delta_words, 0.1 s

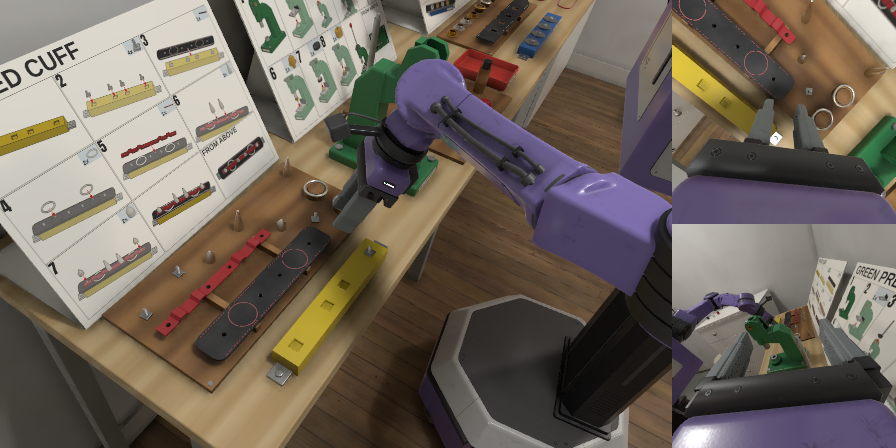R 154 299 964, -43 7 -90, -87 22 44, 94. L 63 505 521, -39 92 0, 0 0 100, 30. Camera 574, 7 71 70, 100 -10 0

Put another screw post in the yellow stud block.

R right 0 L left 23 away 25 tipaway 1 cw 18 tipleft 3
